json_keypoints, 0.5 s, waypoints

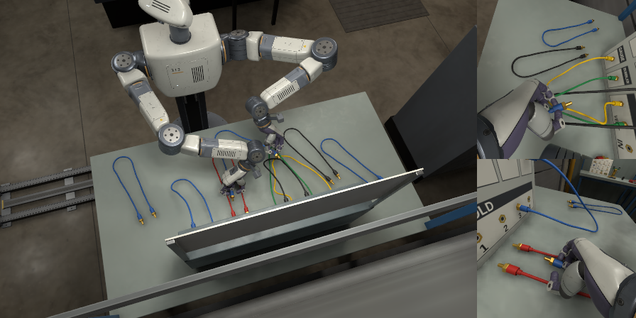R 587 62 -1, 46 -3 -89, -7 -100 0, 13, tips 18 28 106, 17 69 107, 6 44 74, -10 40 66, -21 39 59. L 496 255 96, 74 -24 -63, 20 -82 54, 3, tips 19 -33 107, 18 -56 109, 7 -45 63, -10 -42 56, -22 -41 51. Base. Camera 982 -61 1350, -37 13 -92, 27 96 2
{"right": {"points": [531.7, 66.4, 105.2, 587.7, 78.9, -1.5, 585.5, 45.6, -1.3], "thumb": [17.8, 28.0, 106.3], "index": [17.2, 69.2, 107.4], "middle": [6.3, 43.5, 74.0], "ring": [-9.9, 40.5, 66.2], "little": [-21.5, 38.8, 59.5]}, "left": {"points": [407.6, 284.1, 172.0, 498.4, 245.8, 102.5, 493.9, 264.5, 90.1], "thumb": [19.0, -32.9, 107.2], "index": [18.3, -56.4, 109.2], "middle": [6.8, -45.1, 63.0], "ring": [-9.9, -41.9, 56.1], "little": [-21.8, -41.3, 51.0]}, "base": [0.0, 0.0, 0.000]}

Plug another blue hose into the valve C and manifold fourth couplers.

{"right": {"points": [532.9, 67.0, 101.6, 588.0, 78.6, -5.4, 586.0, 48.2, -5.5], "thumb": [17.7, 30.9, 106.3], "index": [17.4, 67.9, 107.3], "middle": [6.3, 43.6, 74.6], "ring": [-9.9, 40.6, 66.0], "little": [-21.3, 38.8, 59.5]}, "left": {"points": [408.7, 284.7, 171.6, 499.1, 247.5, 101.2, 495.2, 263.8, 90.4], "thumb": [20.9, -55.9, 92.1], "index": [24.5, -32.4, 91.2], "middle": [6.8, -45.2, 63.1], "ring": [-10.2, -41.7, 56.4], "little": [-21.4, -41.3, 50.9]}}
